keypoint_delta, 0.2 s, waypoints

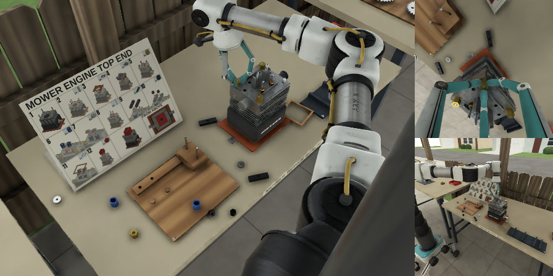R 88 825 867, 20 98 -3, 41 -6 91, 13, tips 0 -12 198, 10 8 199, -12 7 199. Base. Camera 1024, 0 79 62, 100 0 0

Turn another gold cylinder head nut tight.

R500500500502500514500499485t500512496i482490493m520486491 B500500500
